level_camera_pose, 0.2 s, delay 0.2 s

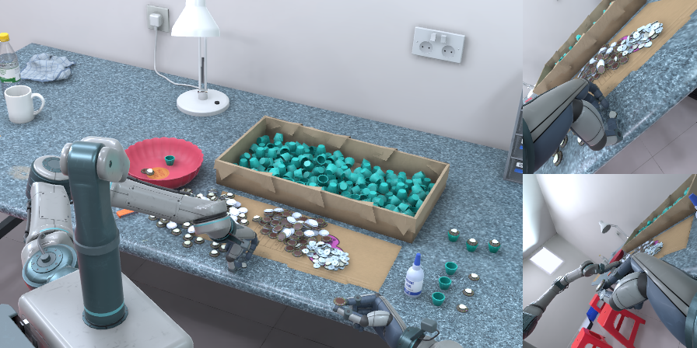R 176 1051 1173, -100 -7 3, 4 -6 100, 0, tips 21 39 122, 21 54 121, 6 30 92, -9 26 81, -17 28 72. L -21 1184 1467, 0 100 -1, -53 -1 -84, 8, tips 18 -29 104, 18 -67 105, 6 -36 87, -9 -32 78, -18 -32 70. Camera 1186, 1 53 84, 100 -2 0
R544763543400493503504494600000t500500500i500500500m500500500r500500500l500500500 L495796617500600499447499416008t500500500i500500500m500500500r500500500l500500500

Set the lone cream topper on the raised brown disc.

Rm500499499r500500499l501500500 L495797617500600499446500416008r499501500l500500501
